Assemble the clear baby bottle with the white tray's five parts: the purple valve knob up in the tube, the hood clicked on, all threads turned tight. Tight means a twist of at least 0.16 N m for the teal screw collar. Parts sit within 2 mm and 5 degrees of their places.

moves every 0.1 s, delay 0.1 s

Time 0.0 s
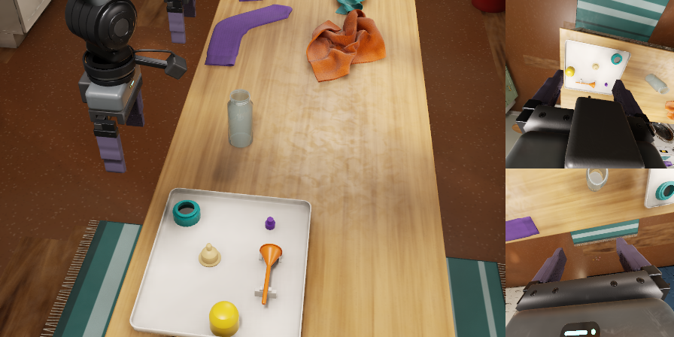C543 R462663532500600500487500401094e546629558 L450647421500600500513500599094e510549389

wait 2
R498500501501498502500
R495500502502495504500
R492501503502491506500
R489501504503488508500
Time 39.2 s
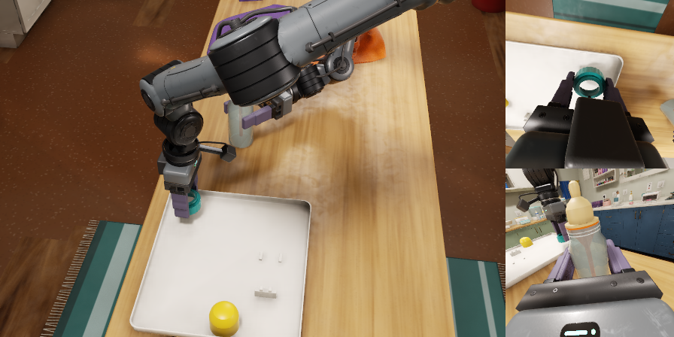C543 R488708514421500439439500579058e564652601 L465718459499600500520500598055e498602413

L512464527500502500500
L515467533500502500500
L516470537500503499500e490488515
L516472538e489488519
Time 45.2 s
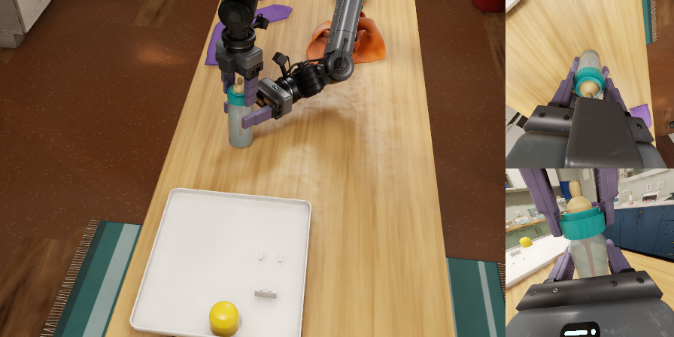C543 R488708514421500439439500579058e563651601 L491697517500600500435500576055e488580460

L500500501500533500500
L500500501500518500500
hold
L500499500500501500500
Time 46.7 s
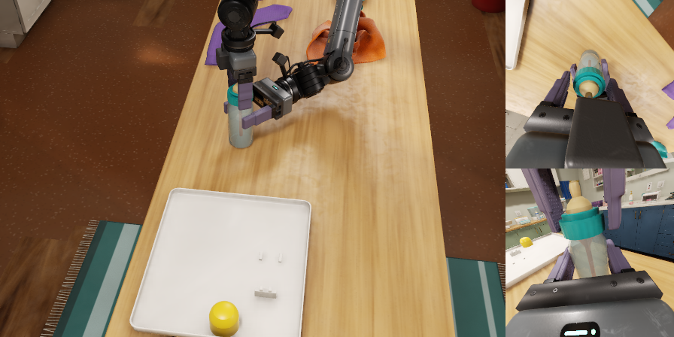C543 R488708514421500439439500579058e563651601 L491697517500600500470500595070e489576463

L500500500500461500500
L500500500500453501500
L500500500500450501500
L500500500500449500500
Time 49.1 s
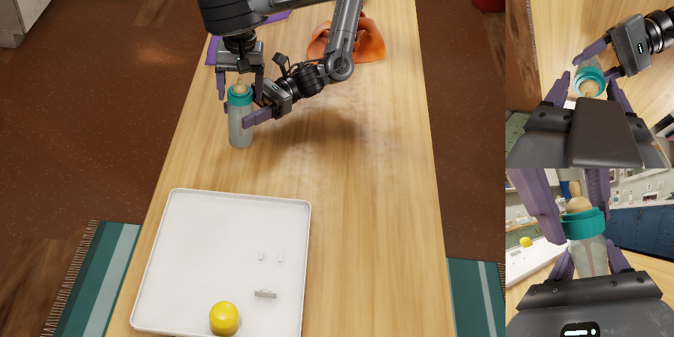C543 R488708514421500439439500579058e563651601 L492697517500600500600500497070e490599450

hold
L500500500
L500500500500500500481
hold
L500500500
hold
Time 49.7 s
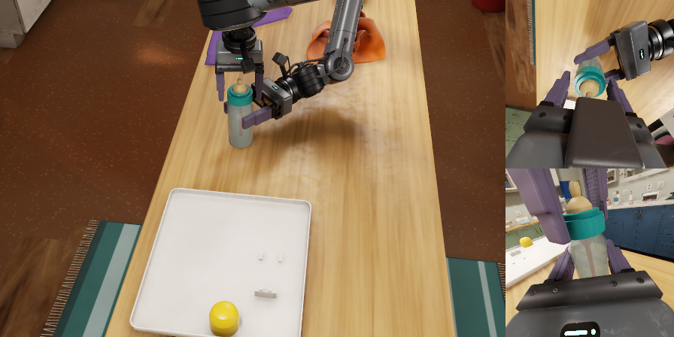C543 R488708514421500439439500579058e563651601 L491697517500600500600500502070e490598450

hold
hold
hold
hold
L500500500500502500495
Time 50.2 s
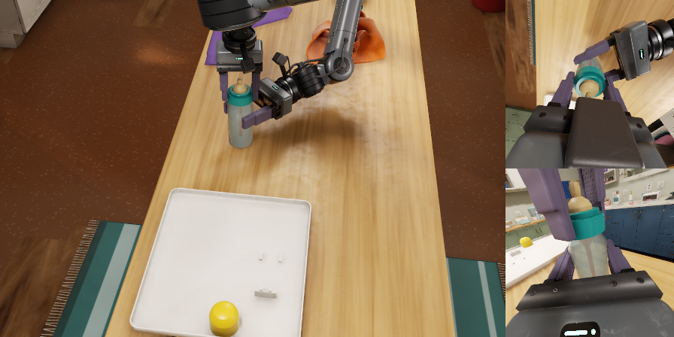C543 R488708514421500439439500579058e563651601 L491697517500600500600500502055e490598450

L500500500500513500500
L500500500500527500500
L500500500500539500500
L500500500500548500500e497485508
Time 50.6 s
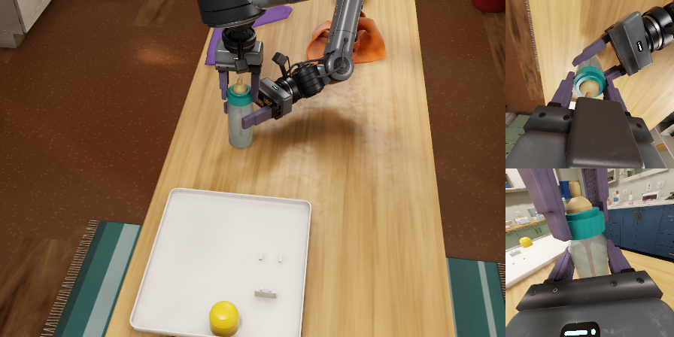C543 R488708514421500439439500579058e563651601 L491697517500600500598500481055e490597450

L500500500500551500500
L500500500500552501500
L500500500500552501500e498483510
L500500500499551500500
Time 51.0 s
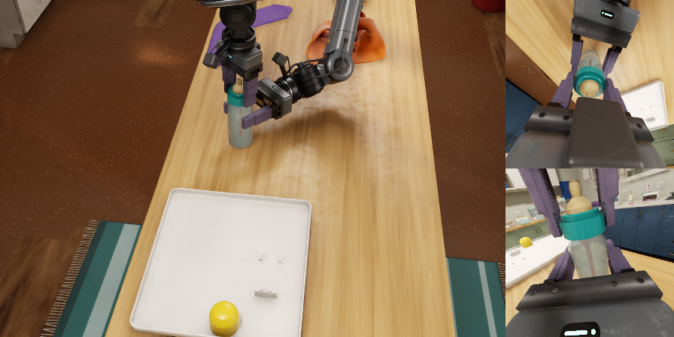C543 R488708514421500439439500579058e563651601 L491697517500600501558500418055e488591453

L500500500500551500500
L500500500500552500500
L500500500500552501500e500483513
L500500500500552501500e500490509
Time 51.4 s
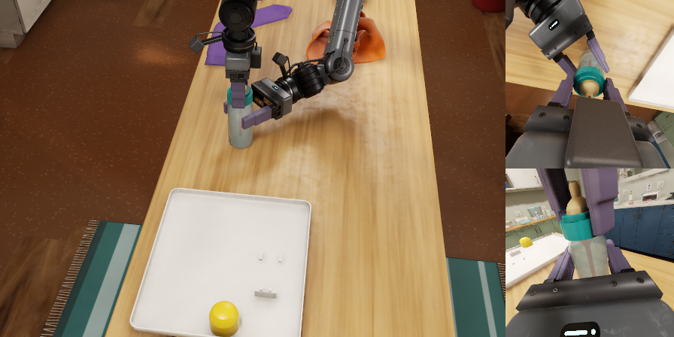C543 R488708514421500439439500579058e563651601 L491697517501600500482500402055e488584458

L500500500500552500500e500497504
L500500500500551500500e500500502
L499500500500552500500e500501501
L499500500500552501500e500499503
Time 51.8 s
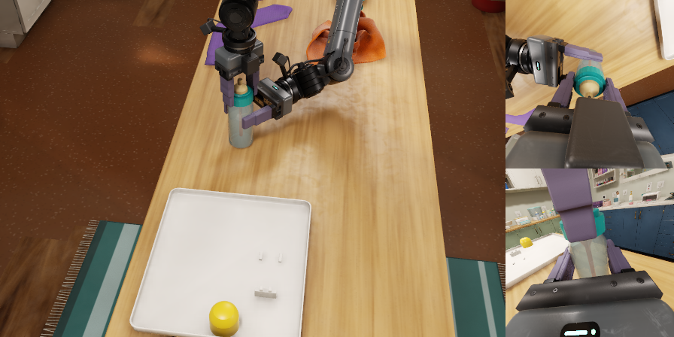C543 R488708514421500439439500579058e563652601 L492697517500600500417500445055e488581460

L500500500500552501500e500500502
L500500500500551501500e500502499
L499500500500545500500e500501500
L499500500500538500500
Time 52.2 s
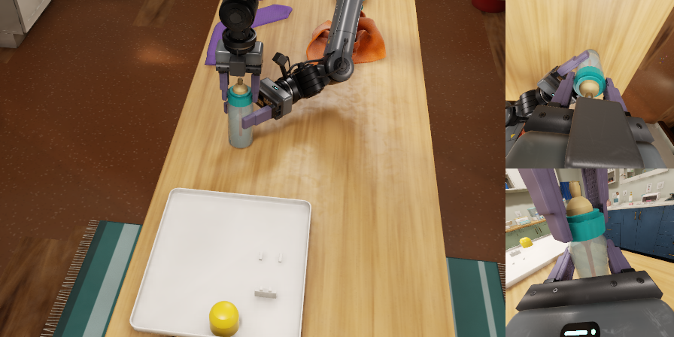C543 R488708514421499439439500579058e563652601 L492697517500600500402500521055e488581460

L500500500500532501500e500501500
L500499500500528501500
L500500500500524500500
L499500500500520500500
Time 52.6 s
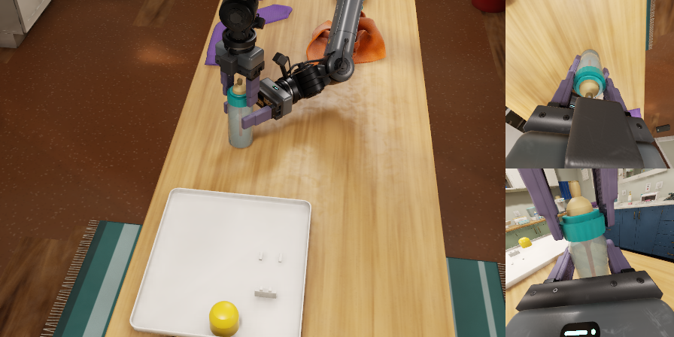C543 R488708514420500440440500580058e563652601 L492698517500600500424500565056e488580460

L501500500500513500500
hold
R500500499500498500504
hold
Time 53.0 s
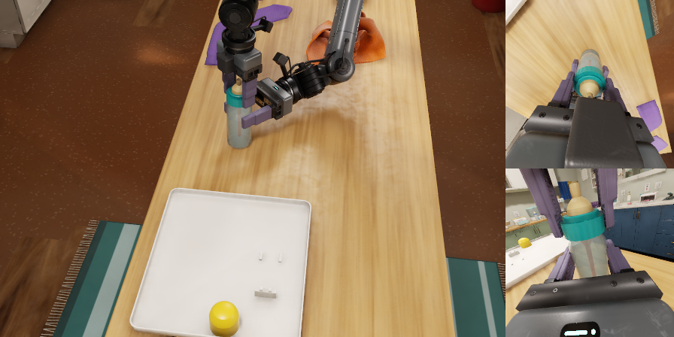C543 R488708515420500440440500580056e564652601 L491698517499600500437500578055e488579461

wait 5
L501500501500501499515
hold
hold
hold
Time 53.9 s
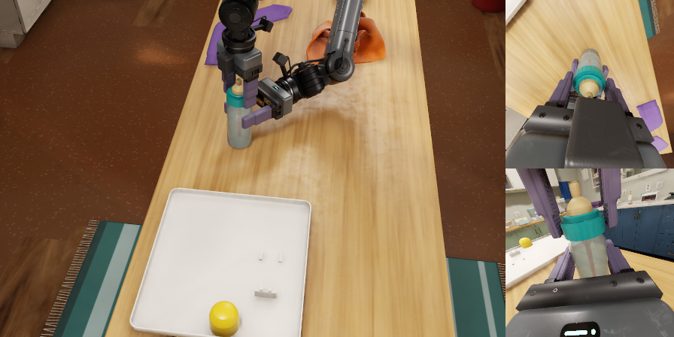C543 R488708514421500439439500579056e564652601 L491698517500600500437500578068e488579462

hold
hold
L500495499
L500487499500499500500
L499477499500498500500
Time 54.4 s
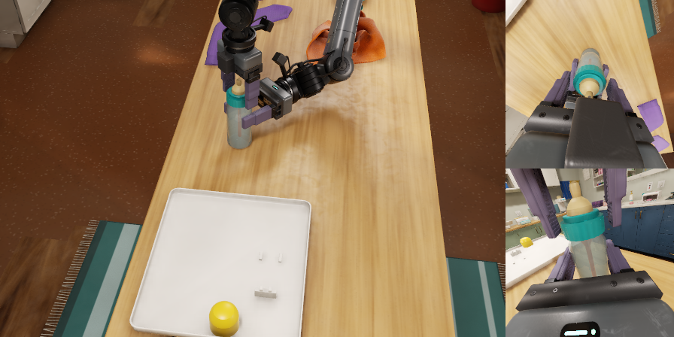C543 R488708514421500439439500579056e563651601 L491697517500600500438500578070e488578461

L500466498500497500500
L500465487500495500500
L499475470500493500500
L498488457500490500500
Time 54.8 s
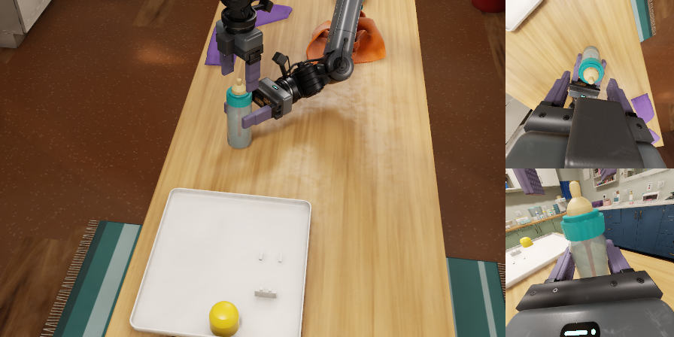C543 R488708514421500439439500579056e563651601 L491684515500600500434500575070e488569456

R500500499 L499499451500489500500
L499507449500489500500
L499511450500489500500e507515448
L499513450500489499500e511520446
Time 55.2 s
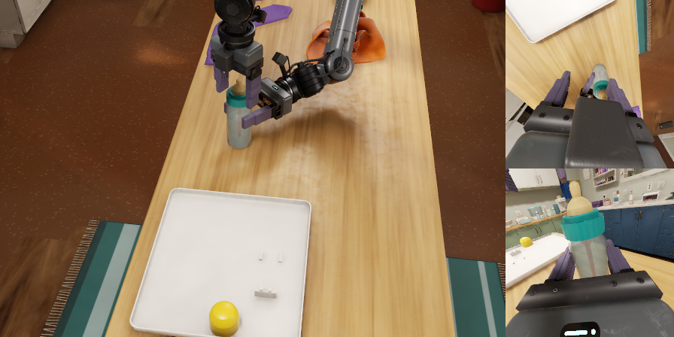C543 R488708514421500439439500579056e563651601 L490682494499600500423499563070e488567435

L499515449500489499500e516524447
L499515449500489500500e519521449
L499514450500489500500e525519451
L498514450499489500500e526516456
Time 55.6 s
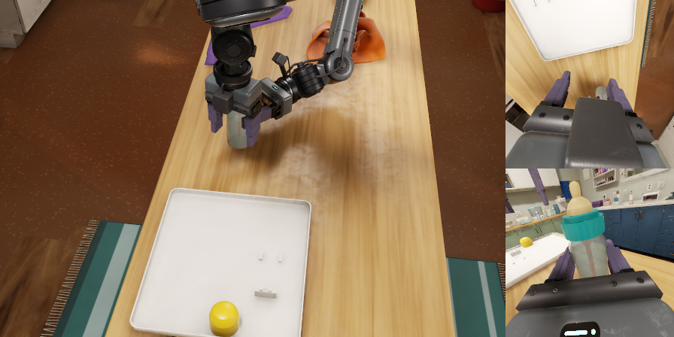C543 R488708514421500439439500579056e563651601 L489688471500600501413500549070e495576411

L498515450499489500500e527511460
L498514450500489501500e531511462
L499514450500489500500e533510463
L499514450500489500500e531507470
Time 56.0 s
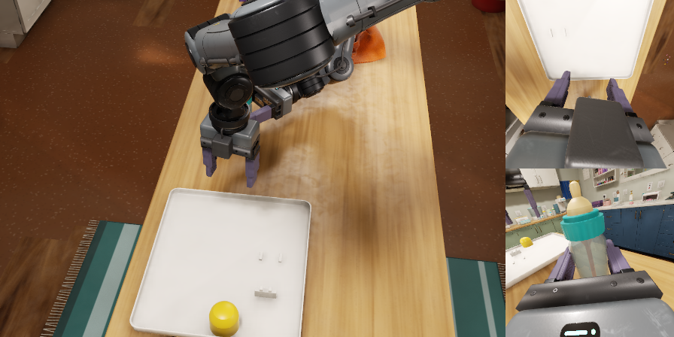C543 R488708514421500439439500579056e563651601 L488694449500600500406500533070e507582392

L498514450500489500500e528502475
L498514450500489500500
L498514450500489500500
L499514450500489500500e528507482
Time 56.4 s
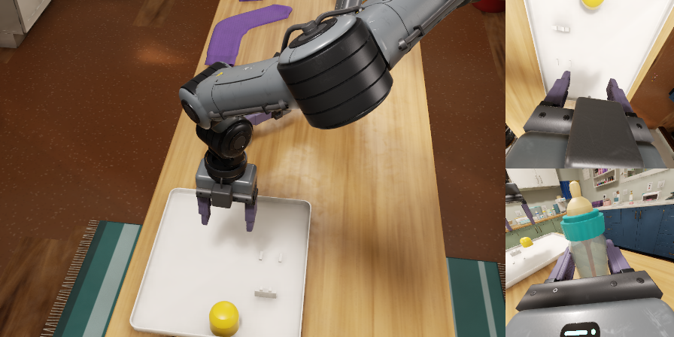C543 R488708514421500439439500579056e563651601 L487701426500600500401500517070e520584380

L498514450500489501500
L499516453500490500500
L498518460499492500500
L499518470499495501500
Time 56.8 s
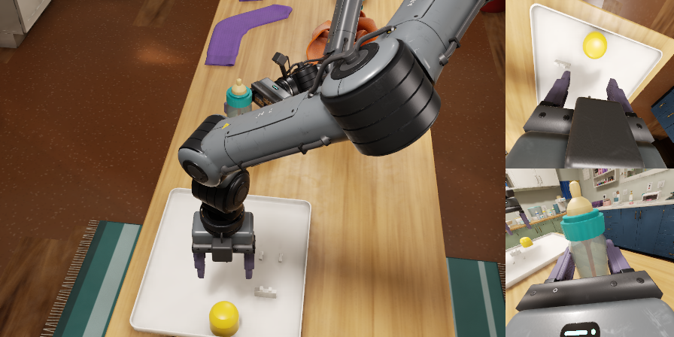C543 R488708514421500439439500579056e563651601 L486707404500600501400500500070e530586373

L500515480500498501500
L500510489500499500500
L499504496
hold
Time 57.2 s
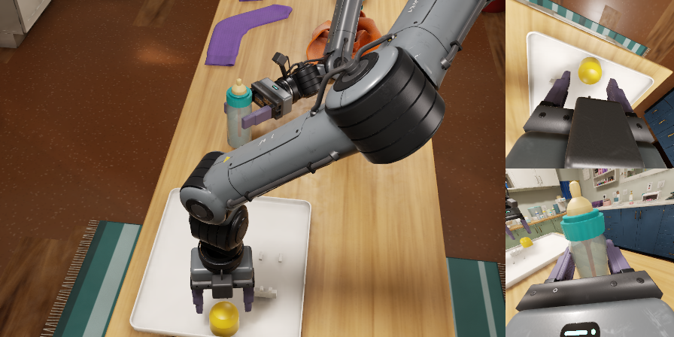C543 R488708514421500439439500579056e563651601 L486714394500600500400500495070e531589373

L500500500
hold
L500503500
L501509500
L501516500
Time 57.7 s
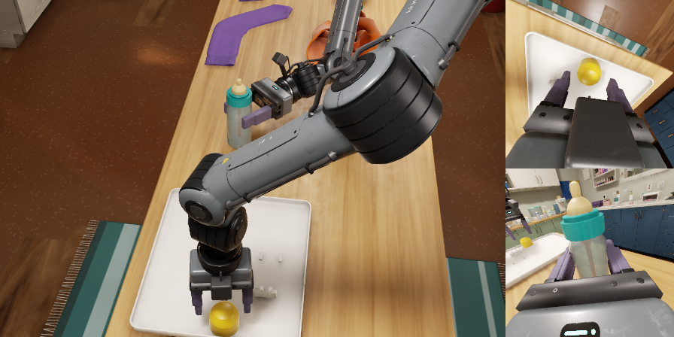C543 R488708514421500439439500579056e563651601 L485715394500600500400500495070e530589374

L500521500
L500521500
L500517500
L500511500
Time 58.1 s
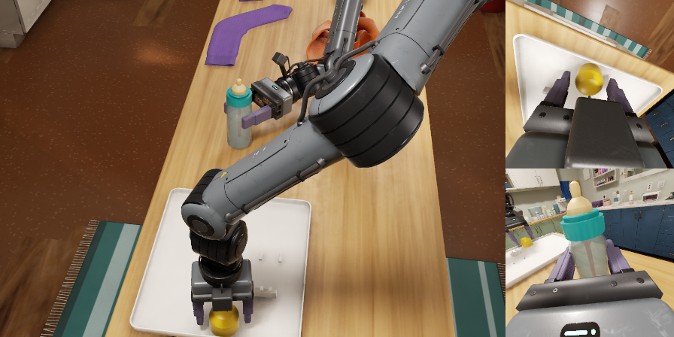C543 R488708514421500439439500579056e563651601 L486723394500600500400500495070e527593376

hold
hold
hold
hold
L500500500500500500473
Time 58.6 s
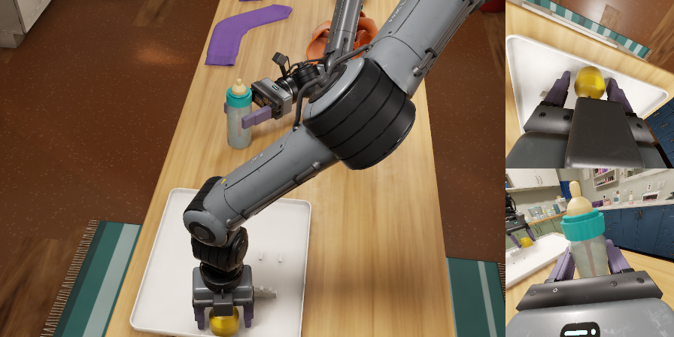C543 R488708514421500439439500579056e563651601 L486726394500600500400500495070e526595378

hold
hold
hold
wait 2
L500499500
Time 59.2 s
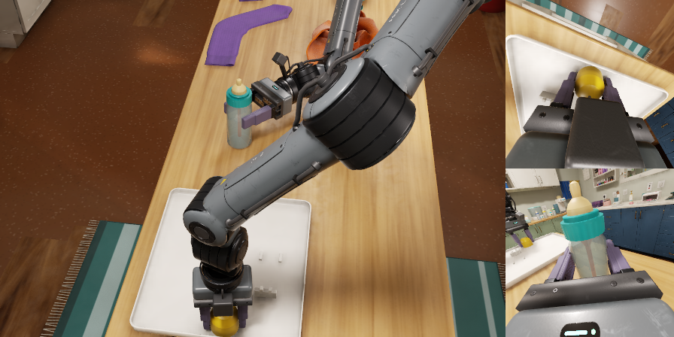C543 R488708514421500439439500579056e563651601 L486726394500600500400500495049e526595378

L500492501
L500482502500499500500
L500470506500498500495
L500462512500497500500
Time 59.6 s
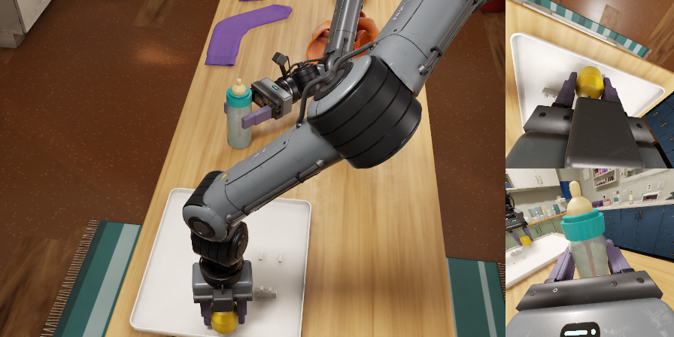C543 R488708514421500439439500579056e563651601 L486722395500600500400500495047e527593376

L501465525500496500500e506485494
L501473537500495500500e497490500
L501480546500494499500e488496506
L501484549500494499500e482498510
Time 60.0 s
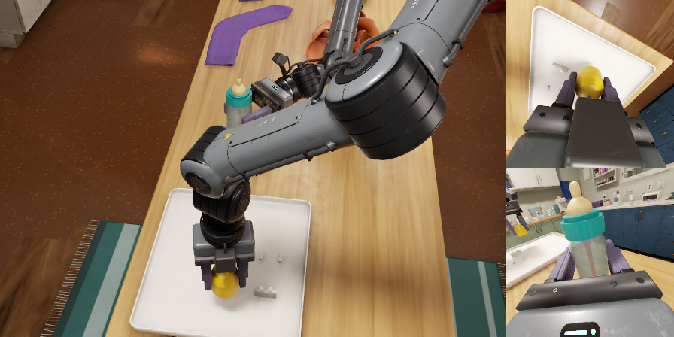C543 R488708514421500439439500579056e563651601 L486707405499600500401499488047e530587373

L501485549500494500500
L502485549500494500500
L501485550500494500500
L501485549500493499500
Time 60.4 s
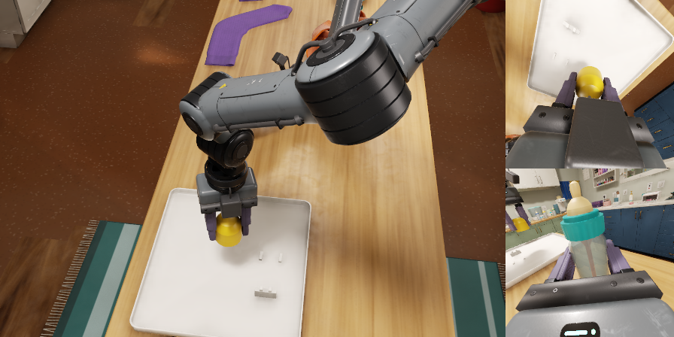C543 R488708514421500439439500579056e563651601 L487700427499600500402499479047e522586378

L501485549500493499500
L501485549500494500500
L501485549500494500500e472499529
L501485549501493500500e472498534
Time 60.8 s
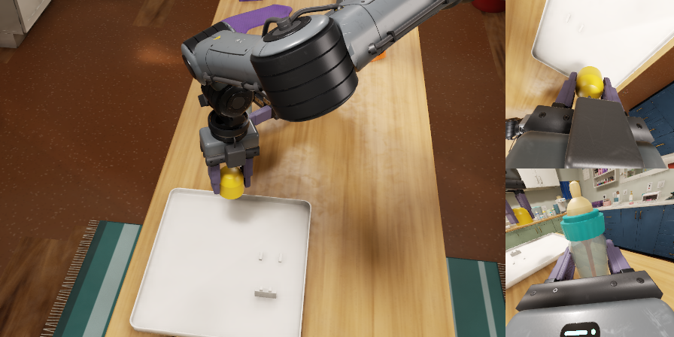C543 R488708514421500439439500579056e563651601 L488693449500600500405500469047e510587389

L501485549500493500500e473498535
L501485548500494500500e475499538
L501485548500494500500e477498540
L501484549500494500500e478492542
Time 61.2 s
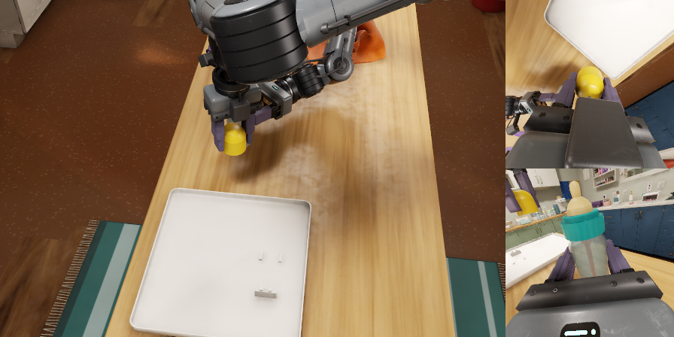C543 R488708514421500439439500579056e563651601 L489686471500600500408500460047e498587405

L501485549500494500500e479486548
L501486549500493500500e483486547
L501488548501493499500e487486547
L501491548501494500500e490488548
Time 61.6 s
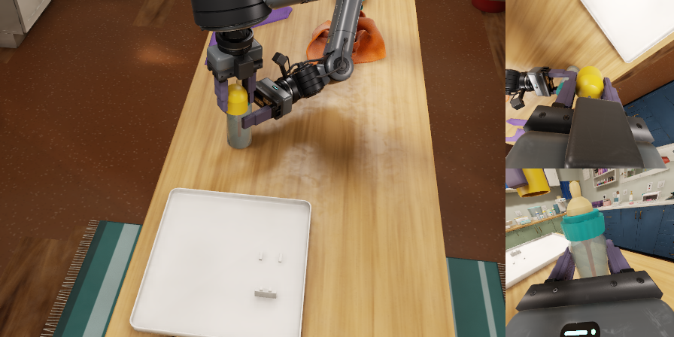C543 R488708514421500439439500579056e563651601 L490680493500600500413499451047e490582426

L501496546500494500500
L502502542500494500500
L501514528500495500500
L500524514501497500500
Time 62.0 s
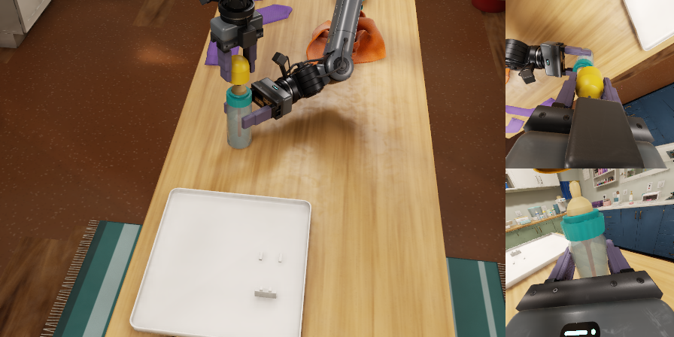C543 R488708514421500439439500579056e563651601 L491678513500600500418500443047e487580446

L500524504501498500500
L500519500
L500510499
hold
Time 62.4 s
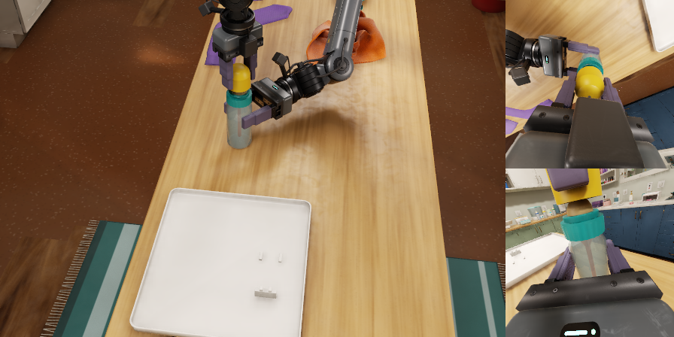C543 R488708514421500439439500579056e563651601 L491687517500600500420501440049e488587451

L500500500
hold
hold
L500501499
L500502498
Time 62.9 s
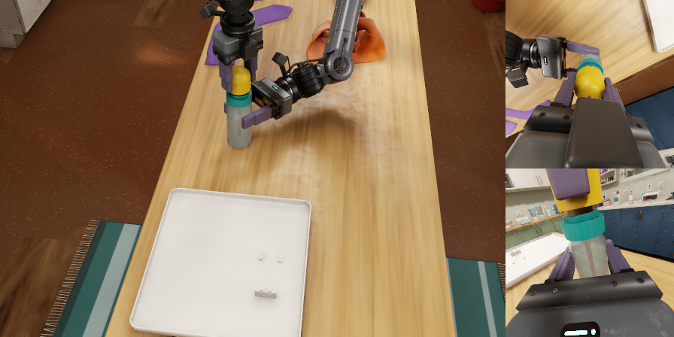C543 R488708514421500439439500579056e563651601 L491688517500600501420500440051e488587451

L500505499
L500508500
L500510500
L500511499
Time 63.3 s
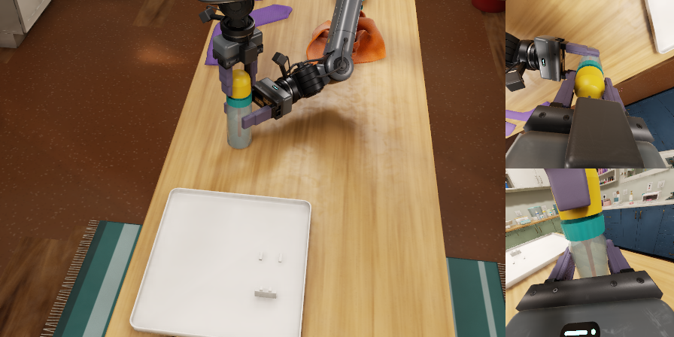C543 R488708514421500439439500579056e563651601 L491691517501600500420501440051e488589451

L501512500
L502515499499499500500
L501515500
L501513500500500500500
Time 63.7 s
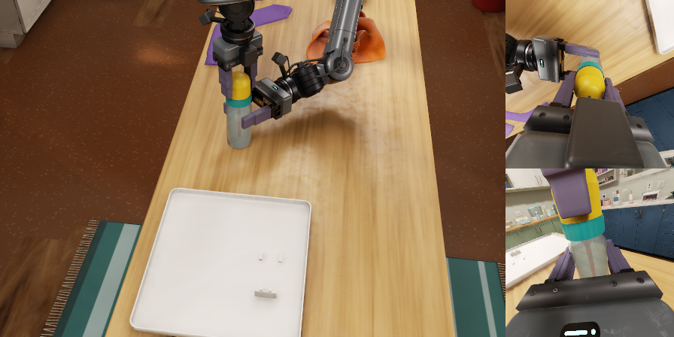C543 R488708514421500439439500579056e563651601 L491692517500600500421500439052e488590451

hold
hold
R501500500500500500500 L501507499
L501503499
L501500500
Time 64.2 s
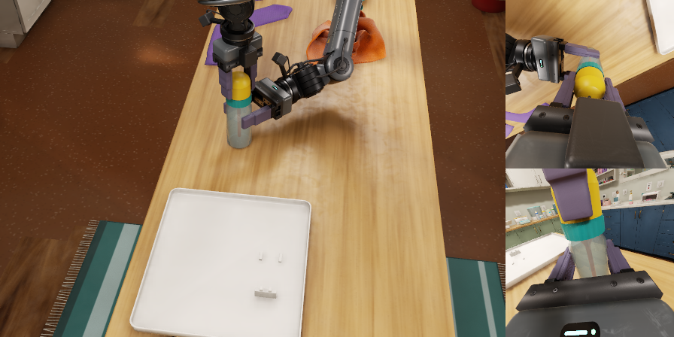C543 R488708514421500439439500579056e563651601 L491692517500600500421500439051e488590451

L501497500
L501496500
hold
hold
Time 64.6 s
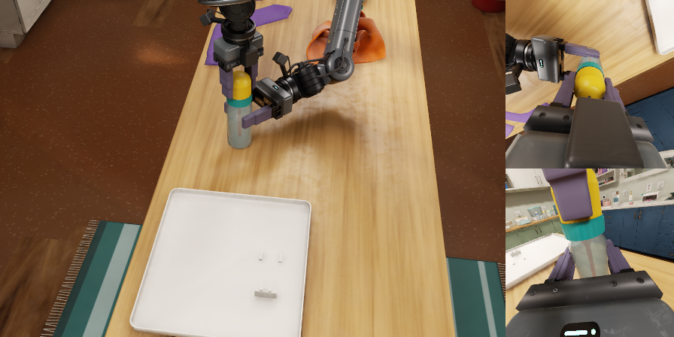C543 R488708514421500439439500579056e563651601 L491692516500600500421500439051e488590451

hold
R500502500500500500538 L500500500500500500529
L500501500
R500502500
hold
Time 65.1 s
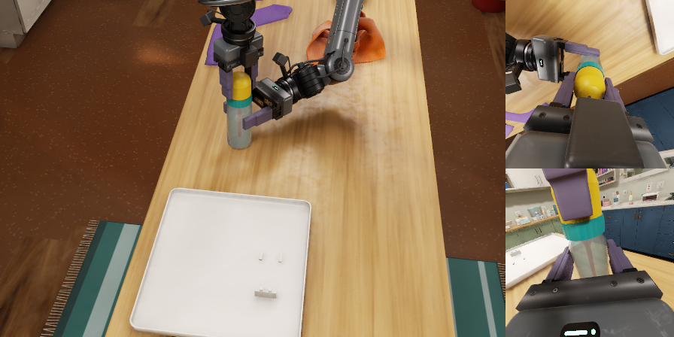C543 R488708514421500439439500579069e563652601 L491692517500600500421500439060e488590451

hold
L500500500
L500493500
R501499501 L500485500
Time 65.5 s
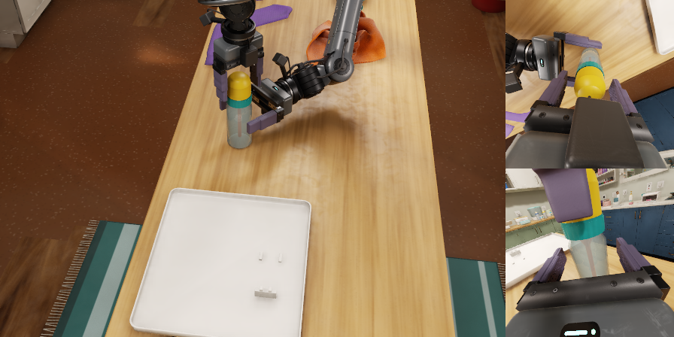C543 R488708514421500439439500579094e563652601 L491692516500600500421500439080e488590451

R506498505 L500474499
R513496510 L500465496
R521494517 L499468483e498474482
R527492522 L499476469e500468471
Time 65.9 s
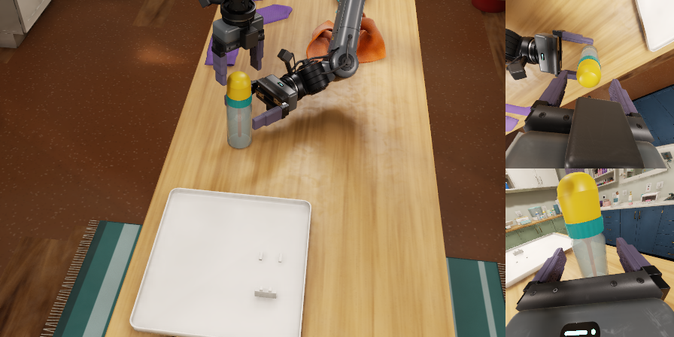C543 R492707517421500439439500579094e565651604 L491679515499600500421500439080e487583449

R530491523 L499484459e503474462
R529491521 L499489458e506486461
R523493517 L500493468e506494469
R516495513500500500500 L500495480e504494479
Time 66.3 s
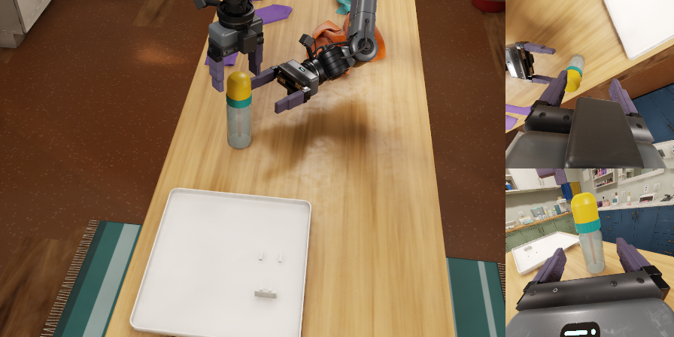C543 R505703527421500439439500579094e571647615 L490672498500600500421500439080e488573433

R507497507 L499498490
hold
hold
hold
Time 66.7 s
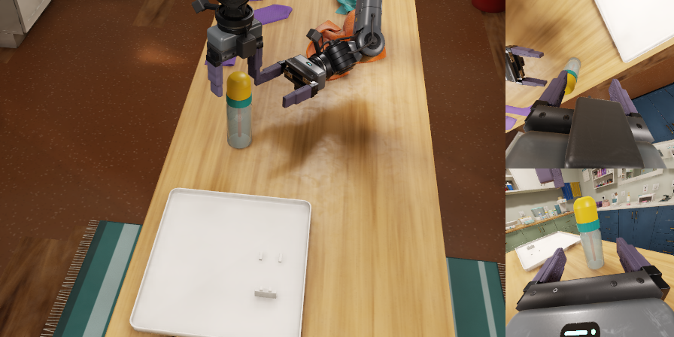C543 R508702529421500439439500579094e573644618 L490672494500600500421500439080e489571428

hold
R500500500
hold
hold
